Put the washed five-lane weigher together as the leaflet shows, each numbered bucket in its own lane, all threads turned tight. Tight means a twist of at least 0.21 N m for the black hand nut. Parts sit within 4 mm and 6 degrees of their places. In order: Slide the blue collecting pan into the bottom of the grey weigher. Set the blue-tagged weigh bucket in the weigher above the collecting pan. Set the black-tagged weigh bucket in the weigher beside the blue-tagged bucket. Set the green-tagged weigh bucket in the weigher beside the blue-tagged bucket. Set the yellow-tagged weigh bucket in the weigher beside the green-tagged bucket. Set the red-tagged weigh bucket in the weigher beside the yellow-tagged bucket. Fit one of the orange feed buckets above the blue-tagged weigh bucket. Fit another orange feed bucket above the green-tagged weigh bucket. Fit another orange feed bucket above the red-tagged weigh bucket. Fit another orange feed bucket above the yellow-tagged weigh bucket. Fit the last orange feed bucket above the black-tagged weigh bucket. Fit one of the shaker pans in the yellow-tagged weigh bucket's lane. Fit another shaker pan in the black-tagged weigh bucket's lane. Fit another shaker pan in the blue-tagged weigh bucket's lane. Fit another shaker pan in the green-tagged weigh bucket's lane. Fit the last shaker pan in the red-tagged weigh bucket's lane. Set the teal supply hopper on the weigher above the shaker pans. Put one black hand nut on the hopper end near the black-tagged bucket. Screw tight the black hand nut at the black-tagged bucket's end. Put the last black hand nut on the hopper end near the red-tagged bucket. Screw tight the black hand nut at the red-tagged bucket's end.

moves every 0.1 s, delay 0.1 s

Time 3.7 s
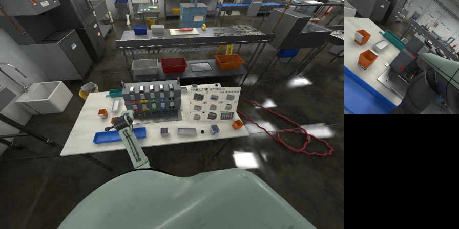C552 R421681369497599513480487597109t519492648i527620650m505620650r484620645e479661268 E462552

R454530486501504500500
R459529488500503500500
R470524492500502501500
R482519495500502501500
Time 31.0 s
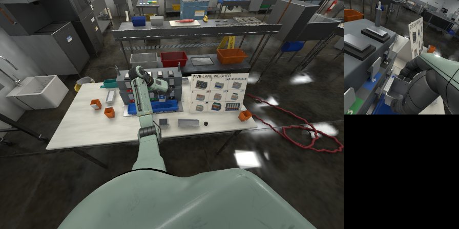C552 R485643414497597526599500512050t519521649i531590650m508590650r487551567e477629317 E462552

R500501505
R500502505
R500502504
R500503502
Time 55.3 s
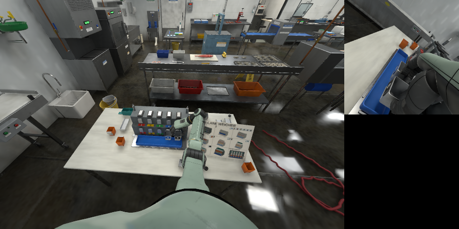C545 R516696392490600501401490507055t520519648i531593650m508592650r487552567e530638311 E526545

Rt500499500m500505500
Rm500505500
hold
hold
R499494500
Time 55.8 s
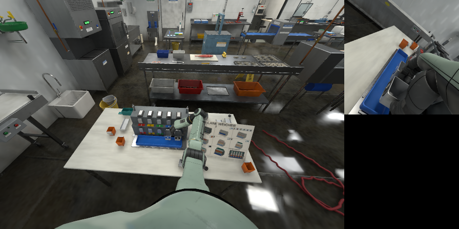C545 R516696392490600501401490507059t520517648i531595650m508595650r487552567e530638311 E526545

R499486500m500504501
R499478498500502499500m500500501r500499502
R498473496500504499500m500498500r500497507
R495470493500508499500m500497499r500497508
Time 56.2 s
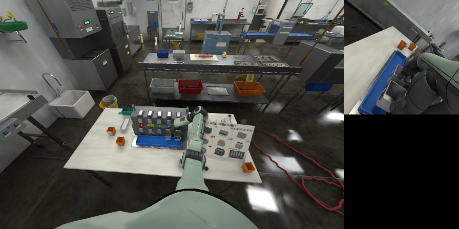C545 R516689391491600502401491509061t520517648i531595650m508598651r487551568e530639310 E526545

R493467491500511498500r500498508
R493465494500514497500r500499506
R493459503500520496500m500499500
R494454513500525494500
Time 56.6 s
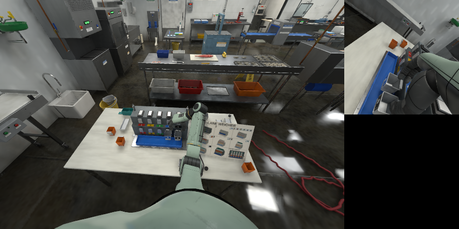C545 R513674389496600504404495528060t520517648i531595650m508596650r487548578e527644305 E526545

R495453524500528492500
R493455532499528490500
R489457536497528489500
R485459535496527489500
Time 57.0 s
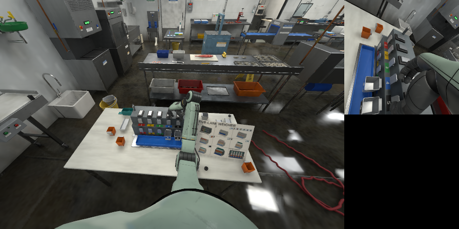C545 R511651402512599500428509569059t520517648i531595650m508595650r487548579e520638313 E526545

R481462528496525490500
R481468519497521491500r500500501
R484476511497516493500
R489486505498510495500
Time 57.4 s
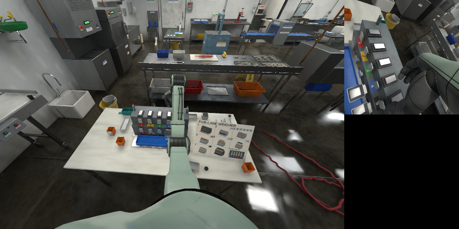C545 R504638410522597489453520586059t520517648i531595650m508595650r487548580e512628322 E526545

R495494502
R499499501500501499500
hold
R500500500
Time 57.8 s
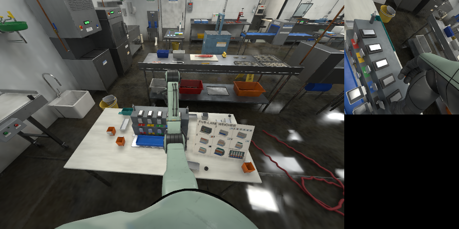C545 R502636411524596486460523589059t520517648i531595650m508595650r487548580e507624325 E526545

B501500498
B506500490
B514500477
R503501502 B522499463
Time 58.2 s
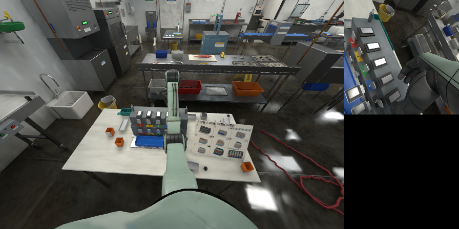C545 R502635411525596486460523589059t520517648i531595650m508595650r487548580e507624325 E526545

R505502503 B527499452
B531498447
B531498446
B529498450
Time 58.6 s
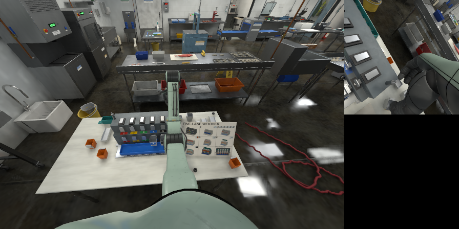C545 R502636411525596486460523589059t520517648i531595650m508595650r487548580e504624323 E526545

B525499459
B519499470
R498499499 B510500483
R497499498 B504500497
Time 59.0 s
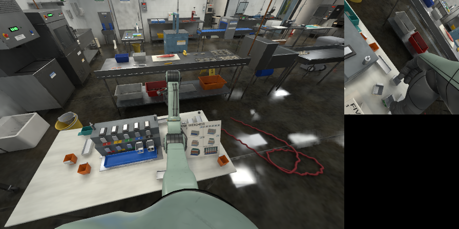C545 R502636411524596486460523589059t520517648i531595650m508595650r487548580e506624324 E526545

B505500509
B510500519
B516500528
R501503504 B522500536
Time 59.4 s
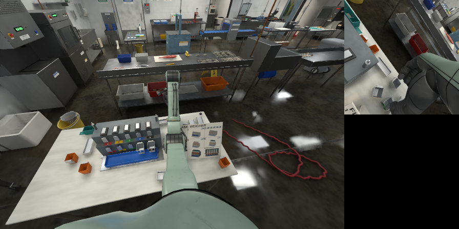C545 R502635411524596487460523589059t520517648i531595650m508595650r487548580e509624326 E526545

B526501544
R498500500 B530501551
B533502555
B536502560
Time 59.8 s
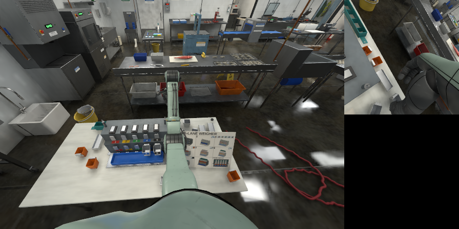C545 R502636411524596486460523589059t520517648i531595650m508595650r487548580e508624324 E526545

B538502562
B539502563
B539502565
R498499500 B538502564
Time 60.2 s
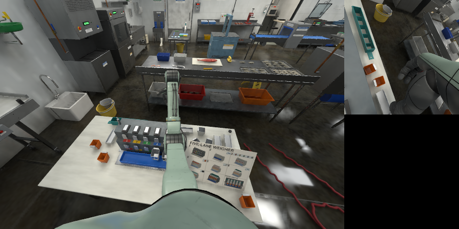C545 R501636411524596486460523589059t520517648i531595650m508595650r487548580e508624323 E526545

B537502561
B534502556
B531502551
B527501545
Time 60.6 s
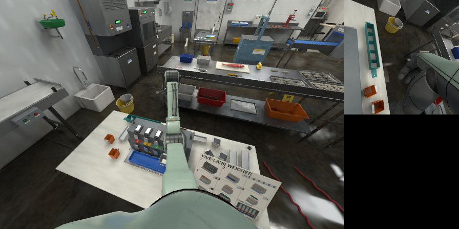C545 R501636411524596486460523589059t520517648i531595650m508595650r487548580e508624323 E526545

R501499498 B523501537
B518501529
B513501521
B507501511
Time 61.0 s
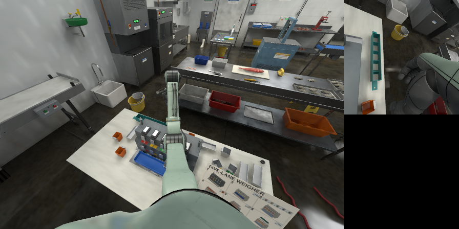C545 R502636411525596486460523589059t520517648i531595650m508595650r487548580e508624324 E526545

R501499499
hold
R501499499
hold
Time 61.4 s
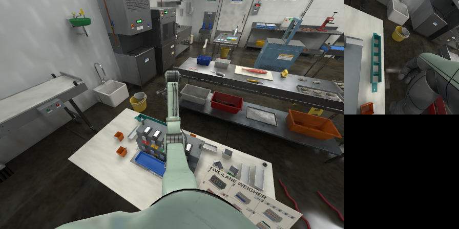C545 R502636411524596486460523589059t520517648i531595650m508595650r487548580e507624326 E526545

hold
hold
hold
hold
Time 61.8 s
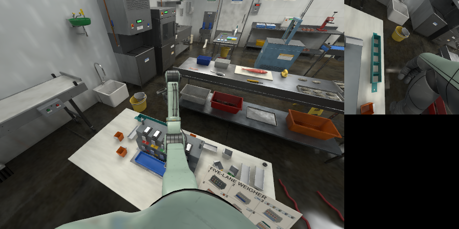C545 R502636411524596486460523589059t520517648i531595650m508595650r487548580e507624325 E526545

R500498500 B500500500
R500494500e500494500
R500487500e500487500
R500480500e500481500
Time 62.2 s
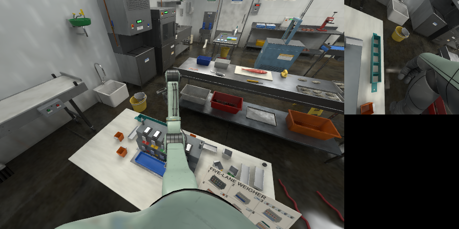C545 R502635411524596486460523589059t520517648i531595650m508595650r487548580e507625325 E526545

R500475499e500477502
R500475499e500477501
R500478500e500478500
R500479500e500478500
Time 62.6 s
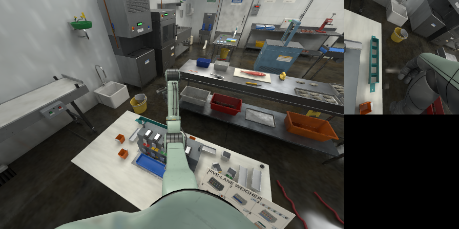C545 R502634411524596486460523589059t520517648i531595650m508595650r487548580e507625326 E526545

R500479500e500478500
R500478500e500479500
R500480500e500480500
R500480500e500480500
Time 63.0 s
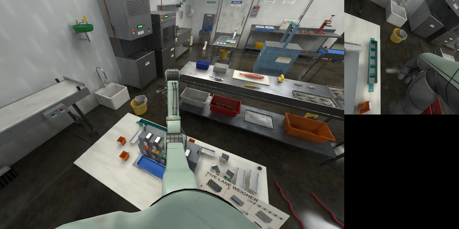C545 R502634411524596486460523589059t520517648i531595650m508595650r487548580e507624326 E526545

R500481500e500481499
R500484500e500483498
R501491500e500488497
hold
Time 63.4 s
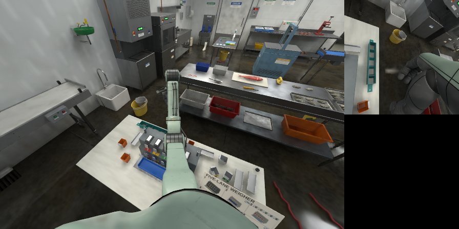C545 R502636411524596486460523589059t520517648i531595650m508595650r487548580e507624325 E526545

hold
R500499500
hold
hold
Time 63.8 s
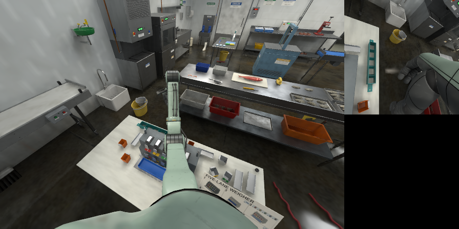C545 R502636411524596486460523589059t520517648i531595650m508595650r487548580e507624325 E526545

R506503495501505501500
R515509491501510501500t500498500i500502500m500502500
R527518485502515501500t500495500i500506500m500506500
R536524479503519502500t500499500i500502500m500502500
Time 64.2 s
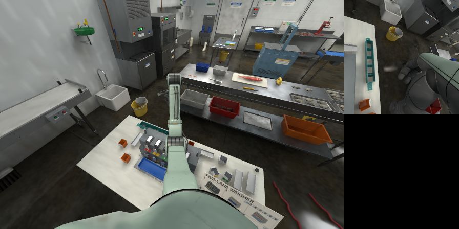C545 R507639408522596485469521593061t520516648i531596650m508596650r487548580e509627323 E526545

R541529474503522502500t500497500i500503500m500504500
R545532471503524501500t500494500i500505500m500505500
R546533470503526501500i500506500m500506500
R545533471503526501500
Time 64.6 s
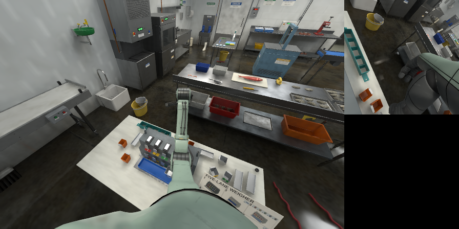C545 R525652397513598485502515599072t519511648i531602650m508602650r487548580e515641310 E526545

R545533471504526500500
R546533470504527499500
R546532469503528499500
R545532468503528499500
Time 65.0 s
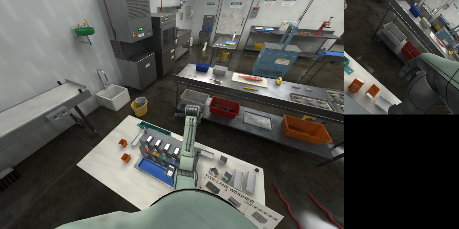C545 R545666384506599487542509590078t519508648i531604650m508605650r487548580e519653294 E526545

R544533468504529498500
R544533468504530497500
R543533467503530497500
R542533466503531497500
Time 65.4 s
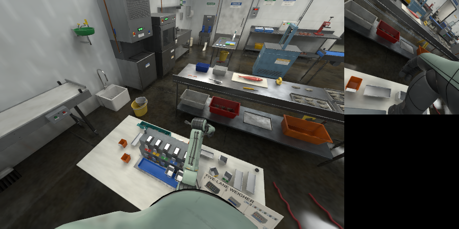C545 R564681370503600491577504563078t519508648i531605650m508605650r487548580e521660279 E526545

R542534466503531497500
R541534466502531497500
R540535466502532496500
R539536466502532496500
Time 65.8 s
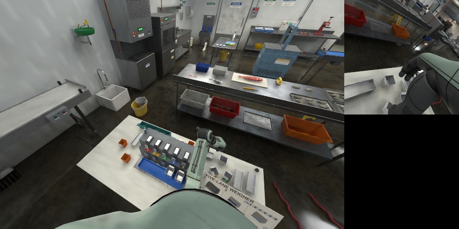C545 R583695355502600495598499521078t519508648i531605650m508605650r487548580e522663271 E526545

R538537466501531496500
R538537465501531496500
R536539466501531496500
R534540467500530496500
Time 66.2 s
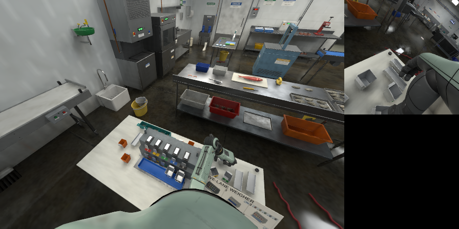C545 R600712339505600496596494473078t519508648i531605650m508605650r487548580e525663270 E526545

R529540471499527496500
R524537476499523497500
R516529485500517498500
R509520492500510498500
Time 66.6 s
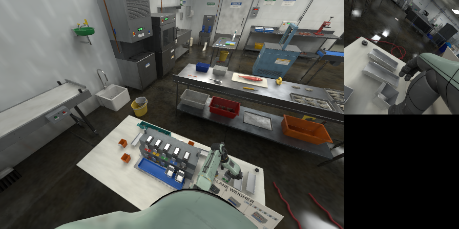C545 R612729327507600494579491439078t519508648i531605650m508605650r487548580e532660275 E526545

R503510496499505499500
hold
hold
hold
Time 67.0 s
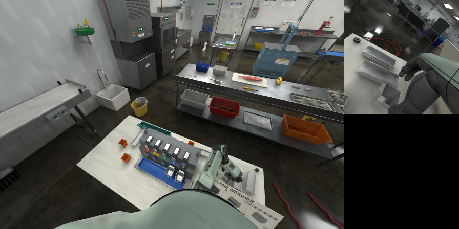C545 R613733326508599493574490434078t519508648i531605650m508605650r487548580e536658278 E526545

hold
R501506501
R501512501500499500500
R500516501
R500517501
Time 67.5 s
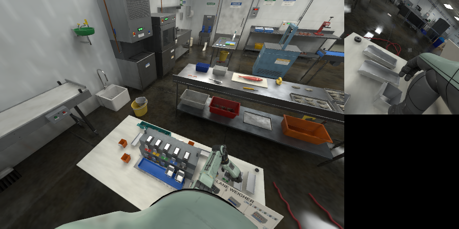C545 R613735326508599493575489434078t519508648i531605650m508605650r487548580e536657279 E526545

R500517501
R500515500
R500512500
R500509500
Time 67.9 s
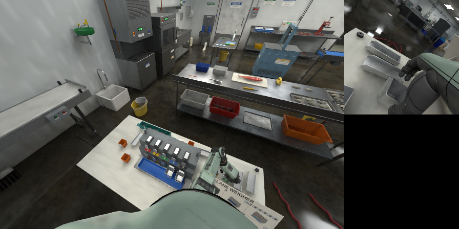C545 R613743326508599493575489434078t519508648i531605650m508605650r487548580e538655282 E526545

R500505500
hold
hold
Rt500504500i500498500m500498500
Rt500507500i500495500m500495500
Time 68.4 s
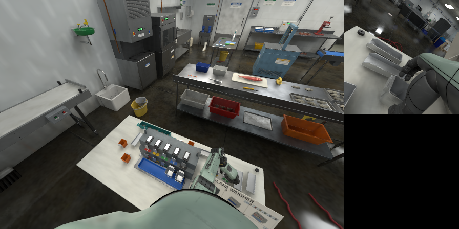C545 R613745326508599493575489434078t519508648i531605650m508605650r487548580e539654283 E526545

Rt500510500i500491500m500492500
Rt500511500i500490500m500490500
Rt500511500i500489500m500489500
Rt500510500i500489500m500489500
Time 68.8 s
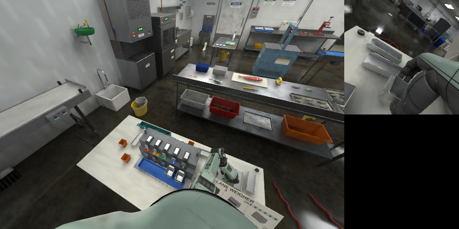C545 R613745326508599493575489434054t519520648i531593650m508593650r487548580e539654283 E526545

Rt500498500i499500500m500501500
Rt500503499i499499499m500500499r500500498
Rt501510498i499497499m500498498r500500496
Rt501514498i500494499m500494498
Rr500500496
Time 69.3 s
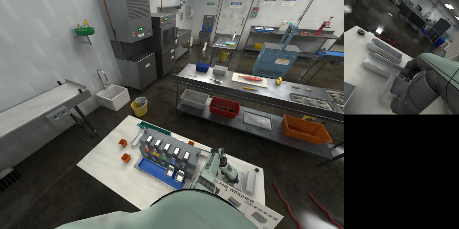C545 R613745326508599493575490434052t519521648i530592650m508592649r487548578e539654283 E526545

Rt501514498i500492499m500492499r500500497
Rr500500497
Ri499492499r500501497
Rr500501497
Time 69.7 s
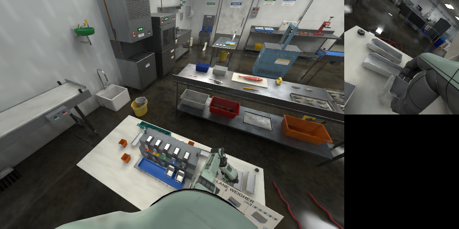C545 R613745326508599493575490434050t520522648i531591650m509591649r487548574e539654283 E526545

R500498500
R500491500r500501497
R500482500
R501469502501499500500
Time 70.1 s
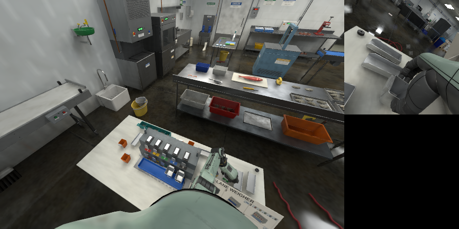C545 R613744326508599493575489434050t520522648i530591650m509591649r487549570e539655282 E526545

R502458503501498499500r500501498
R505450508501496499500
R506445515502494499500
R502447525503492498500
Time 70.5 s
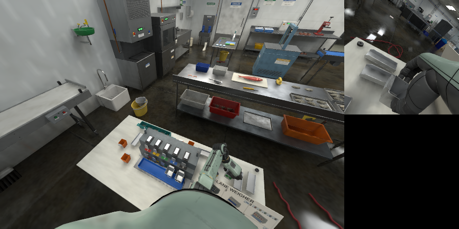C545 R614727328509599495577490437050t520522648i530591650m509591649r487551568e535658277 E526545

R494454533503491498500
R482463540503490498500
R471471543503490498500
R462477542502491499500
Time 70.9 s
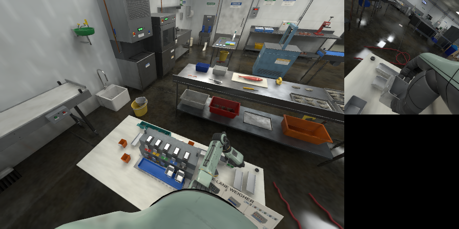C545 R611706342512599501584491447050t520522648i530591650m509591649r487551567e533658280 E526545

R457480540502491500500
R454483538502491500500
R452486535501491500500
R450487534501492500500
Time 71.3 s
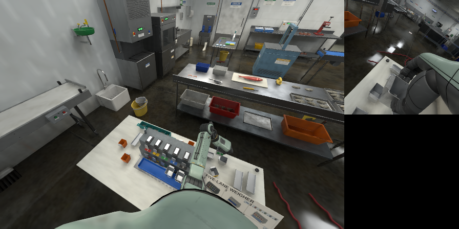C545 R593697360513599506591490459050t520522648i530591650m509591649r487551567e527656285 E526545

R448487533500492501500
R447487531500492501500
R448487530500492501500
R447486529499492501500
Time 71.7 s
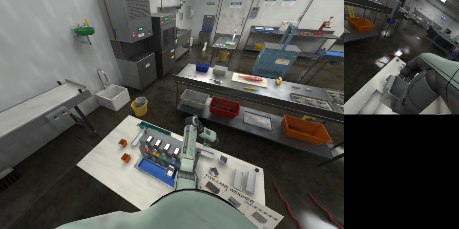C545 R570692374512599507595490471050t520522648i530591650m509591649r487551567e519654292 E526545

R446486528499492501500
R446486527499491501500
R446486526499491501500
R446485525499491501500
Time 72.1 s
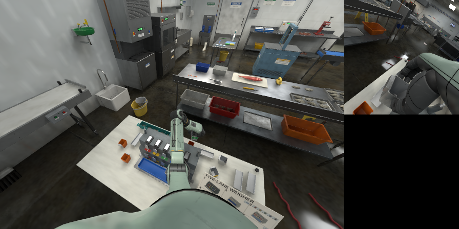C545 R547686387511599507598490483050t520522648i530591650m509591649r487551567e510650299 E526545

R446484525498491501500
R445483524498491500500
R444482523498491500500
R444482522498490501500
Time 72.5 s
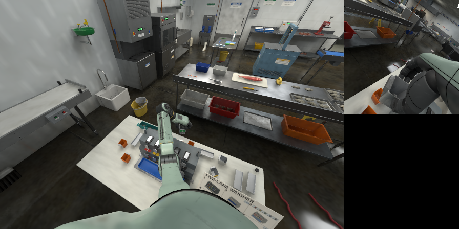C545 R522679398511599505599490497050t520522648i530591650m509591649r487551567e499642308 E526545

R445481522498490501500
R449481519498490500500
R454482517498490500500
R466486512498492500500
